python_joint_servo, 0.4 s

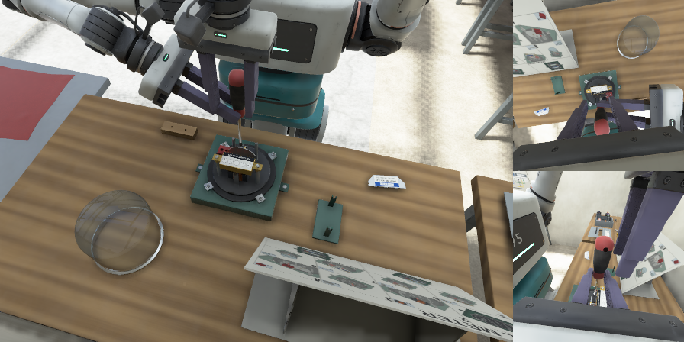R joints 116 65 -98 131 -40 39 145, 329 -20 1129, 2 88 -48, 100 -3 -1, 26. L joints 149 4 -115 80 -29 90 59, 368 -14 1181, 0 0 -100, -3 -100 0, 52. Torso joints 337. Base. Camera 747 111 1586, -53 -11 -84, -22 97 1
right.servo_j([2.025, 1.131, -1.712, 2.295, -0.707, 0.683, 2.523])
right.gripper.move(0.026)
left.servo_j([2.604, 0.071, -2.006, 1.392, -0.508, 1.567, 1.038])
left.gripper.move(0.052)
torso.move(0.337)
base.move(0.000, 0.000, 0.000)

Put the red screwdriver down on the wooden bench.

right.servo_j([2.087, 1.159, -1.653, 2.243, -0.746, 0.846, 2.420])
right.gripper.move(0.000)
left.servo_j([2.525, 0.312, -1.940, 1.568, -0.646, 1.610, 0.583])
left.gripper.move(0.092)
